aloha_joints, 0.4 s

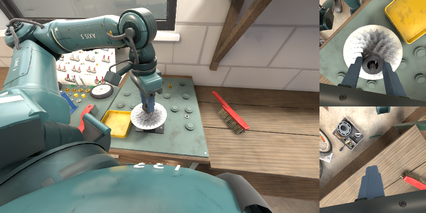R joints 134 62 -109 117 -63 99 -127, 361 -268 194, 0 0 -100, 0 100 0, 0. L joints 118 64 -93 136 -66 97 -133, 292 221 141, 0 0 -100, 43 90 0, 39. Torso joints 291. Base. Head 33 45. Camera 97 44 391, 59 39 -71, 55 -84 0
[2.051, 1.122, -1.617, 2.367, -1.148, 1.688, -2.315, 0.35, 2.339, 1.082, -1.901, 2.036, -1.100, 1.735, -2.211, 0.00, 0.291, 0.000, 0.000, 0.000, 0.580, 0.786]

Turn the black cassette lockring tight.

[2.041, 1.120, -1.607, 2.368, -1.151, 1.694, -2.614, 0.49, 2.339, 1.083, -1.901, 2.037, -1.100, 1.735, -2.211, 0.00, 0.291, 0.000, 0.000, 0.000, 0.577, 0.786]
